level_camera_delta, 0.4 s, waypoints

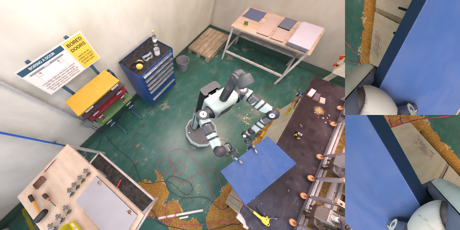R 546 1282 45, 65 -21 -73, 11 98 -19, 13, tips 13 28 103, 17 53 105, 5 53 105, -10 53 102. L 699 1281 135, 36 -20 -91, -13 -98 16, 12, tips 13 -29 102, 17 -55 105, 3 -54 105, -11 -53 102. Base. Camera 1390, -7 91 40, 100 8 0

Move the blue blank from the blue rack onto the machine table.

R499497500499500498487t503527487i499471485m500483492r501490496 L498496499496500499488t501474488i499530485m501519491r501508498 B499507530
